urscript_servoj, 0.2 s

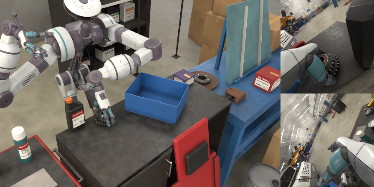R joints 41 64 61 138 -93 92 -56, 409 -428 505, 70 71 -4, 68 -69 -25, 119, tips 21 -14 152, 30 130 154, 6 130 155. L joints 117 6 -97 108 54 -87 102, 604 -241 19, 0 -3 -100, -100 6 -1, 107, tips 27 -8 154, 31 -137 151, 5 -133 154. Torso joints 471. Camera 1730 -1017 1217, -58 56 -60, 68 74 3
servoj([0.7099, 1.1250, 1.0600, 2.4104, -1.6165, 1.6053, -0.9763]) # right
rq_move(0) # right
set_thumb([0.021, -0.014, 0.152]) # right
set_index([0.030, 0.130, 0.154]) # right
set_middle([0.006, 0.130, 0.155]) # right
servoj([2.0475, 0.1111, -1.7000, 1.8879, 0.9390, -1.5249, 1.7781]) # left
rq_move(26) # left
set_thumb([0.027, -0.008, 0.154]) # left
set_index([0.031, -0.137, 0.151]) # left
set_middle([0.005, -0.133, 0.154]) # left
set_torso([0.471])

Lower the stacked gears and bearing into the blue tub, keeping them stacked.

servoj([0.7094, 1.1249, 1.0588, 2.4101, -1.6175, 1.6044, -0.9766]) # right
servoj([2.0473, 0.1119, -1.6997, 1.8853, 0.9373, -1.5231, 1.7777]) # left
rq_move(58) # left
set_thumb([0.026, 0.000, 0.154]) # left
set_index([0.031, -0.136, 0.152]) # left
set_middle([0.006, -0.120, 0.156]) # left
